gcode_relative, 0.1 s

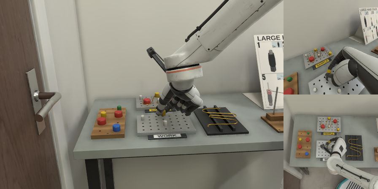R 564 -192 859, 58 -11 -81, -26 -96 -5, 5, tips 23 47 176, 23 84 178, 9 64 90, -14 60 80, -31 59 72. Camera 222 514 1196, 49 -80 -33, -86 -51 -3

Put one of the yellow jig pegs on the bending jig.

G91 G1 X0.3 Y-0.1 Z-0.5 A-0.3 B-0.1 C0.1 S0.0
